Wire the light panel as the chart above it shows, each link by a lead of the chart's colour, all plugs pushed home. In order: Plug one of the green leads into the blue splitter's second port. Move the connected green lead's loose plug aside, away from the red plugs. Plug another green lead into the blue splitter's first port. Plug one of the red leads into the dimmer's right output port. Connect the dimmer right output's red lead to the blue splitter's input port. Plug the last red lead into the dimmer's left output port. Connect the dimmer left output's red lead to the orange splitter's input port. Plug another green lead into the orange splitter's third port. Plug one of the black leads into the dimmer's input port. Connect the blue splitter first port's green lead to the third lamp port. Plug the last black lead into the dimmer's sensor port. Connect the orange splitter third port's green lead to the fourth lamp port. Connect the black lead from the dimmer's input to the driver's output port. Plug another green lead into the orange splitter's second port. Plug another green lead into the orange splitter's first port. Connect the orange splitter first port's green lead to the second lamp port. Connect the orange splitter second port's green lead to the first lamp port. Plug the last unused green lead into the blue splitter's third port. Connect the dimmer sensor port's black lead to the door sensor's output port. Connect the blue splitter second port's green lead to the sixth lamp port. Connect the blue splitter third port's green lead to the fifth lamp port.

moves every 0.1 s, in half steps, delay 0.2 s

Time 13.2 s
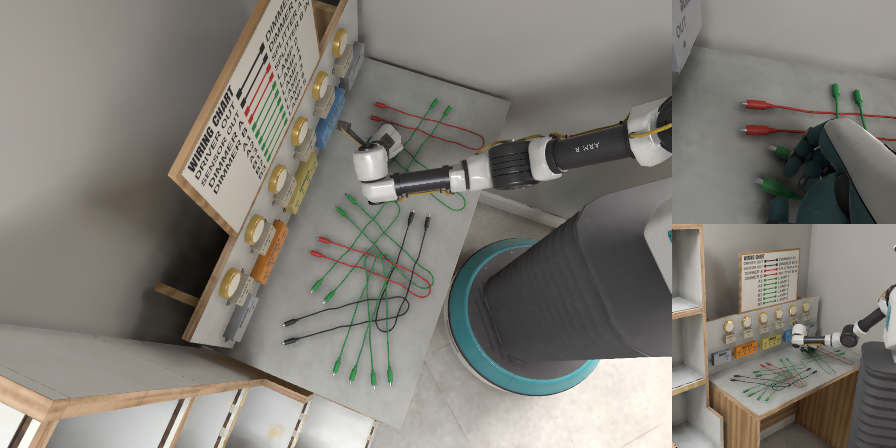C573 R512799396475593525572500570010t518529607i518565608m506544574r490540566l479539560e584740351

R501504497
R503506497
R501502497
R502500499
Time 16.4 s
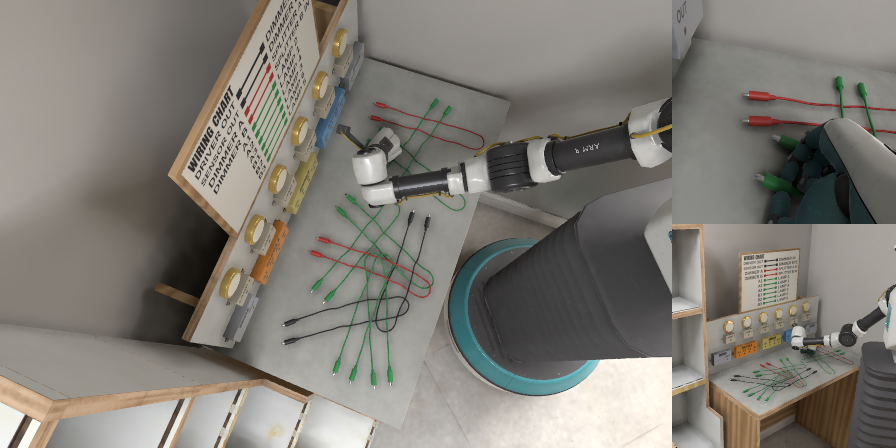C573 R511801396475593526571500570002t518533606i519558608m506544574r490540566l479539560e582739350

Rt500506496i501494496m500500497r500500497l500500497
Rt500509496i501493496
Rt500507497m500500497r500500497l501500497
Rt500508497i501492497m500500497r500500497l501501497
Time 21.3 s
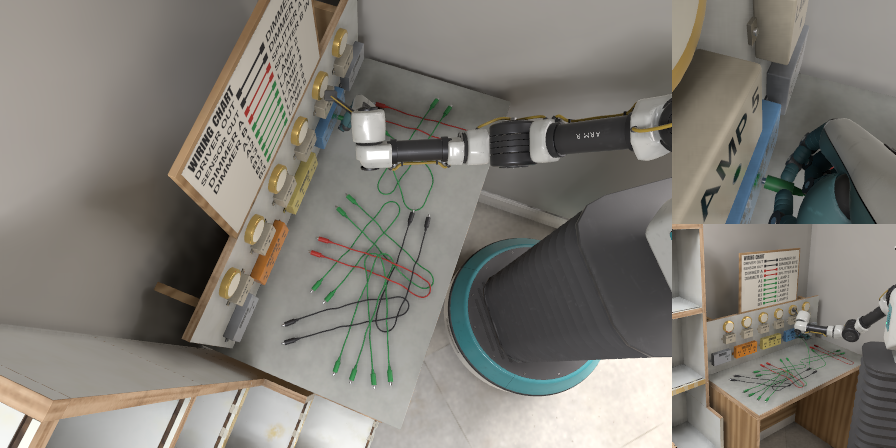C573 R492784407452588506543518589000t517536605i519556608m506545562r490543556l478542551e582736362

R490492501
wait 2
R496492499t504516492i504484490
R499492498t501506498i501494497
Rt500499500i500501500
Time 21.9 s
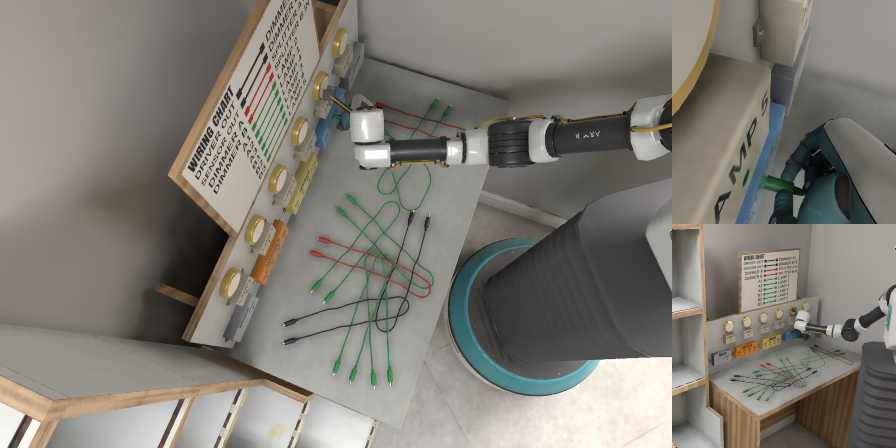C573 R492784407452588506543518589000t517536606i518557608m506545562r490543556l478542551e582736362

R499492498t500496501i500503500
Rt500495501i499504500
hold
R503496497t500499499
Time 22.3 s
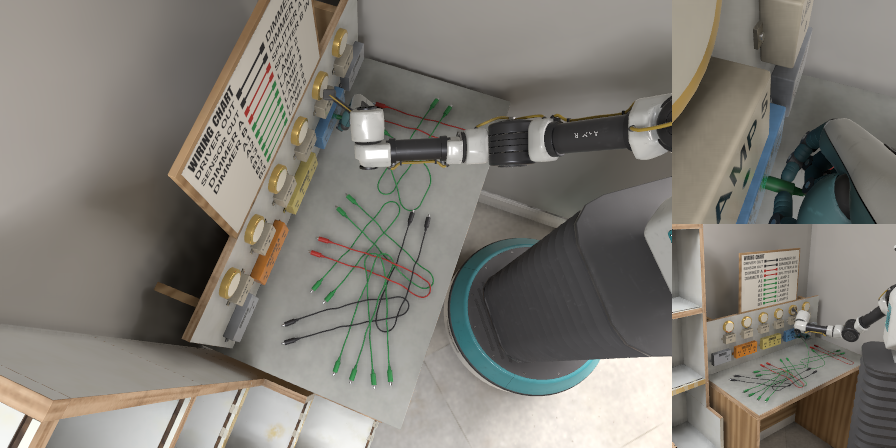C573 R491784407452587506543518589005t516533606i518560608m506545562r490543556l478542551e583737363

Rt500499499i499504500m500499502r500499502l500499501
R506490498t501499500i500503500m500499506r500497503l500499504
R508482499t501498500m500500507r500498506l500499503
R515470499m500500506r500500505l501499505
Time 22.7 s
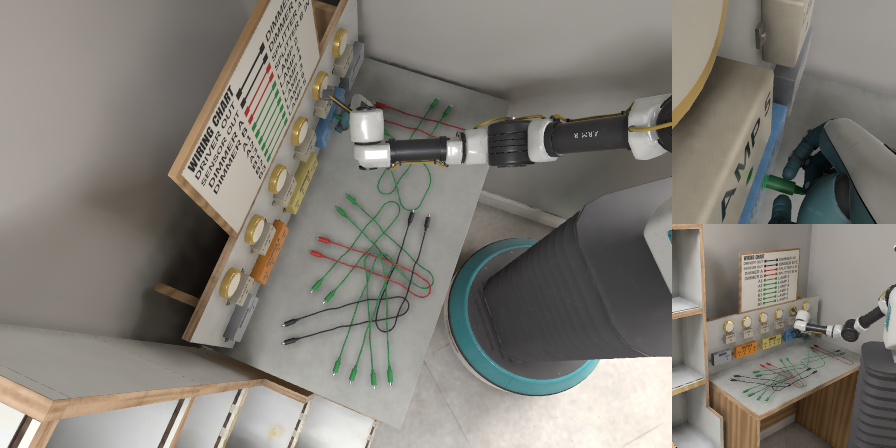C573 R491784406452587506543518589008t516531606i518564608m506544565r490542558l478541552e583737362

R522466497m500500506r500500503
R538466488504498501500r500500502l500500503
R559472481506498500500m500500503r500500502l500500502
R588484473509500495500r500500502
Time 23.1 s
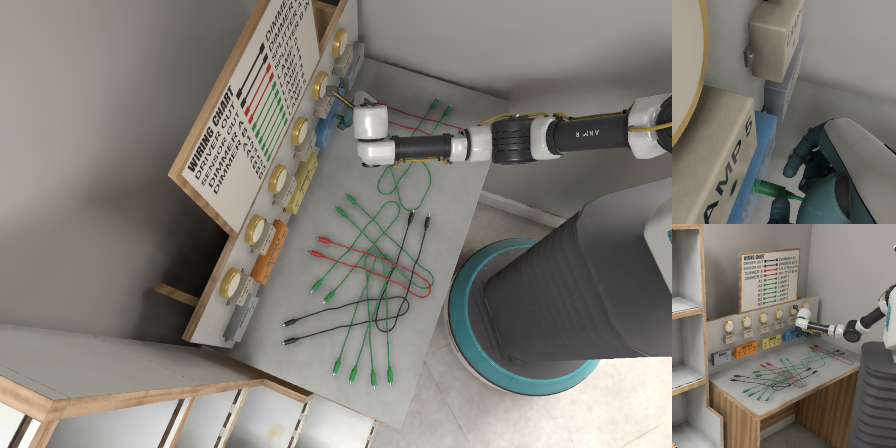C573 R495778406451587506542517589010t517529606i518564608m506544573r490541563l478540557e587739365

R611496474508502487500r500500502
R624520474510504478500l501500501
R622540479509504476500r500499501
R596558485508504479500r500499501
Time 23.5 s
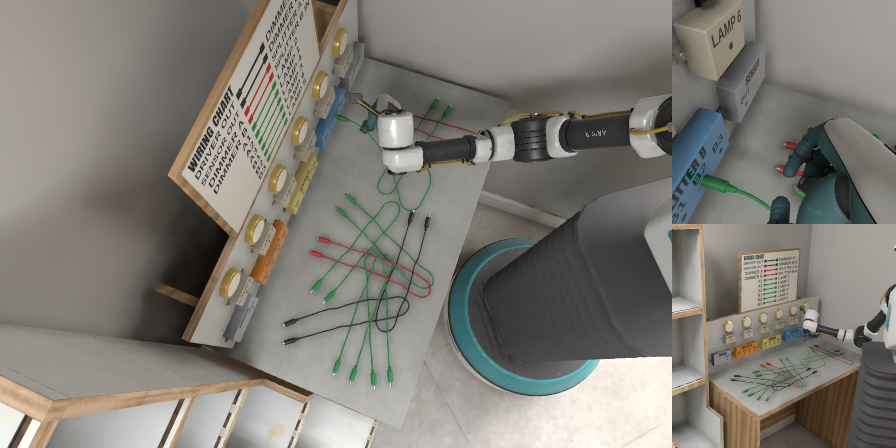C573 R514778402457590512544509589010t517529606i518564608m506544574r490541565l478540558e602747370

R567564493508502485500l500499501
R535560497503500491500
R515548499
R503526501
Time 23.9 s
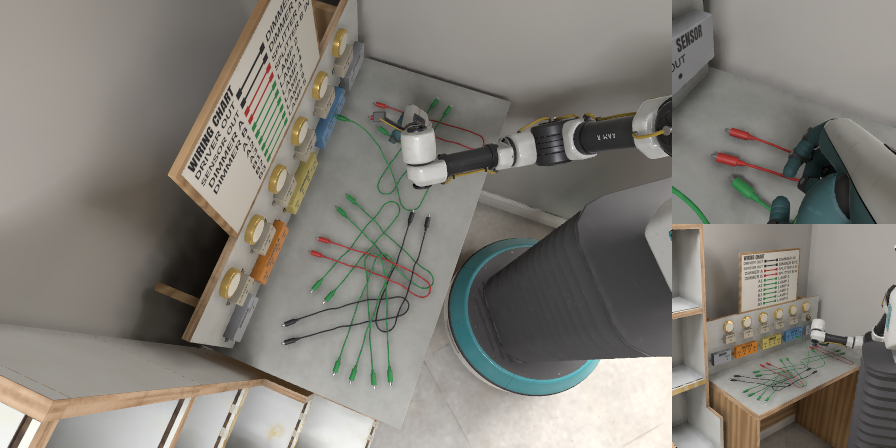C573 R528789400467593516545500589010t517529606i518564608m506544574r490540566l479539560e612751368

R500510500
hold
hold
R501496497
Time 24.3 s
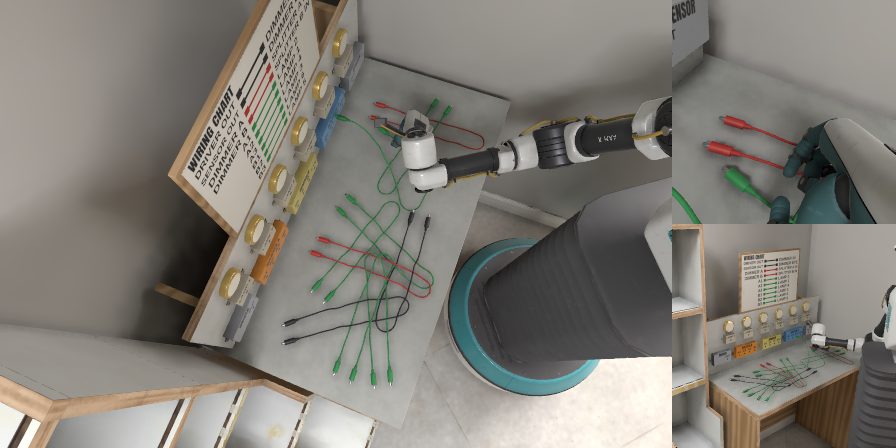C573 R528793400468593516545500589010t517529606i518564608m506544574r490540566l478539560e613751368

R492500502
R477508512
R463514521
R456518525
R464520520
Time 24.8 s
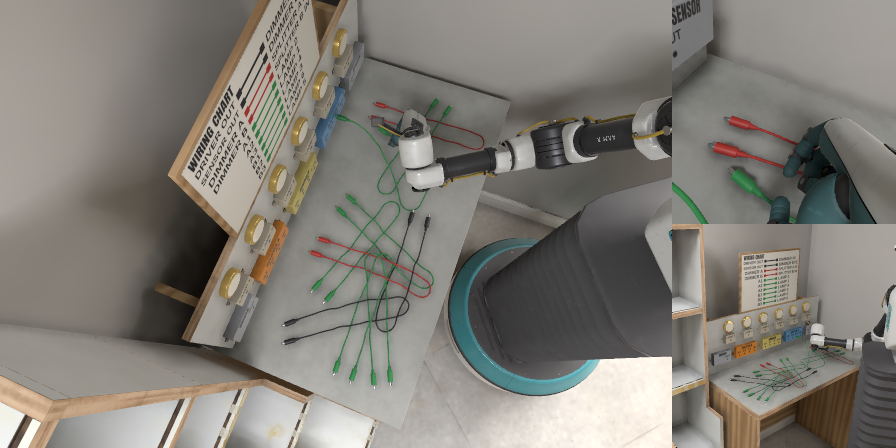C573 R525795402468593516545500589010t517529606i518564608m506544574r490540566l478539560e609750367

R480520509
R494520502
R501516497
R502512499
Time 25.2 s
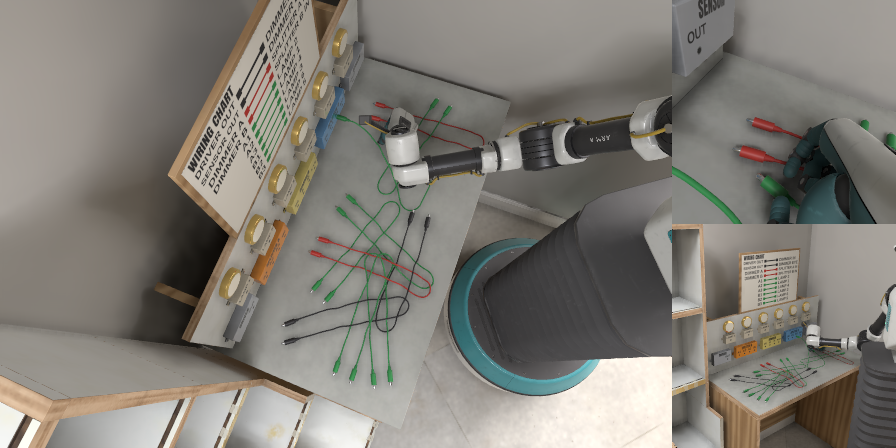C573 R520800405468594516545500589010t517529606i518564608m506544574r490540566l478539560e604749365

R502506499
R502502499
hold
Rt500504501i500495500
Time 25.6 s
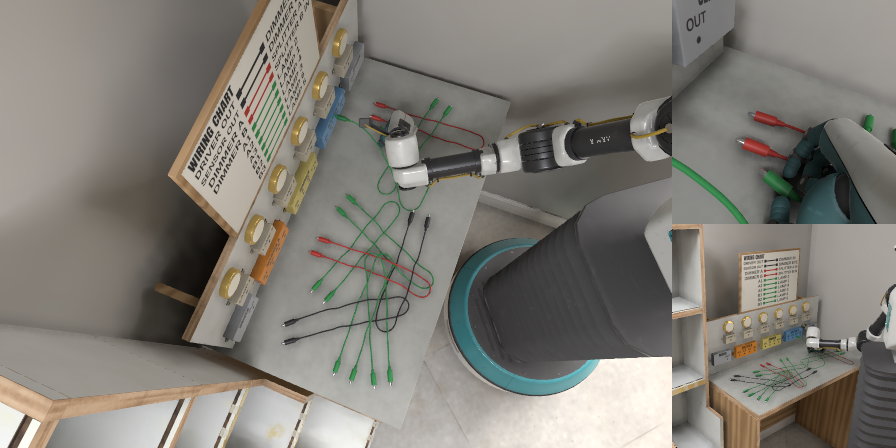C573 R520801405468593516545500589010t517529606i518564608m506544574r490540566l478539560e603749364

hold
Rt500504500i500495500
R501500497t500503500i501495500
Ri501495500
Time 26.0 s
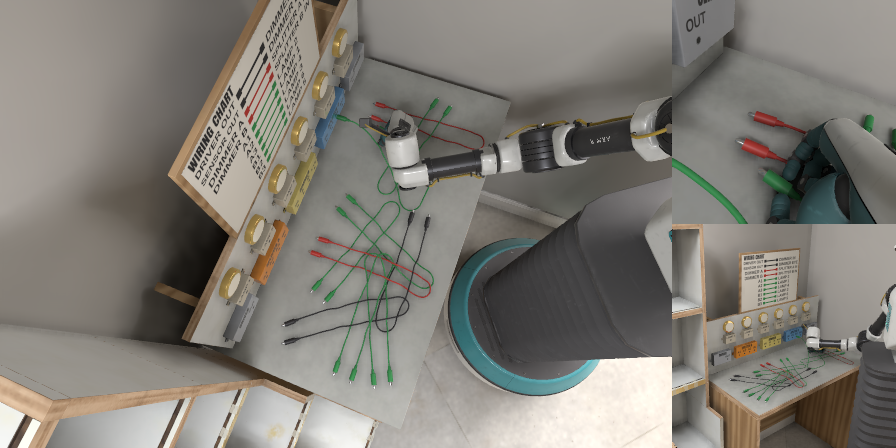C573 R520801405468593516545500589005t518533607i518560608m506544574r490540566l478539560e604749364

Rt500499500i500499500
Rt500502498i500496497r500501499l500500499
Rt501507496i501492495m500500497r500500497l501500497
Rt501510496i502490495
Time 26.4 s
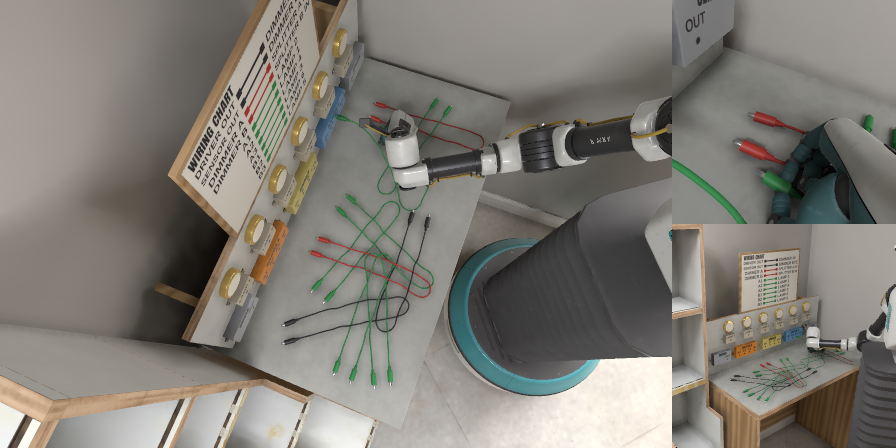C573 R520801405468593516545500589003t517533606i518558608m507544574r490540566l478539560e603749364

Rm500500497r500500497l501501497
Rm500500497r500500497l501501497
Rt501508496m500500497
Ri501491496m500500497r500500497l500500498
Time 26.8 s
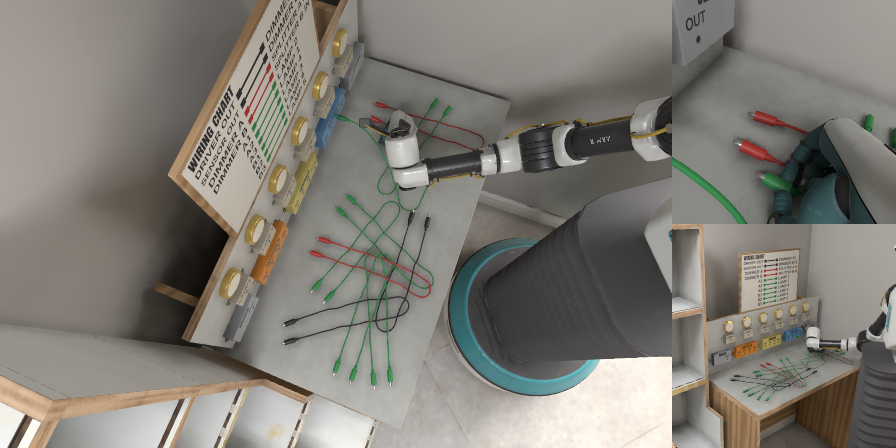C573 R520802405468593516545500589000t517535606i519557607m507544570r490540562l479540556e603749364

Rm500500497r500501497l500500498
hold
R502496499t501508496i502490495m500500497r500501498l500501498
R504486505501502502500
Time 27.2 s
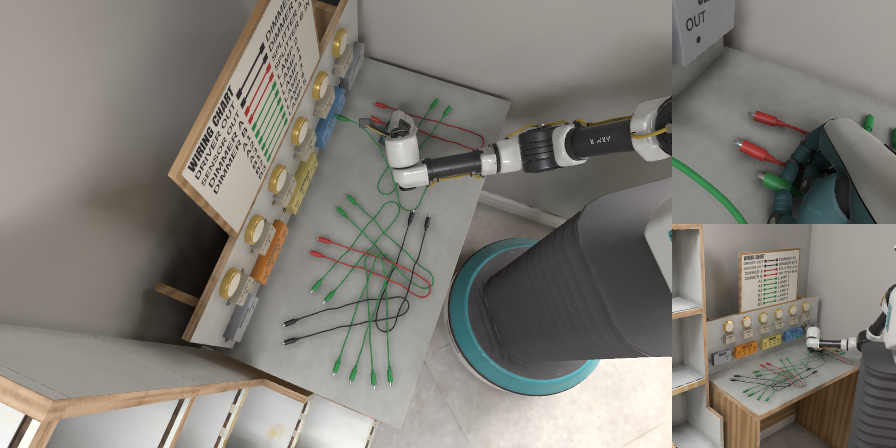C573 R520801405468593516545500589000t517535605i518557608m507544566r490541559l479540553e603749364

R506472513500502506500
R515458520500506513500t501507497i502492496m500501498r500501498l500501499
R527456531499510517500t501505498i501494497
R539468561499516515500t501504499i501495498
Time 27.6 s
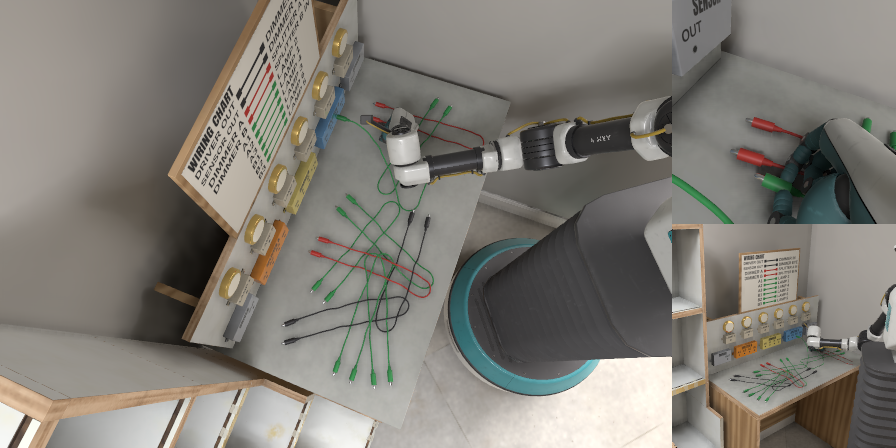C573 R521798407465592516547502588000t517535605i519556608m507544564r490541557l478541552e606749368

R544484591502522512500r499501500
R549492610504526505500m500500501
R548498608505528496500
R539502594502524487500
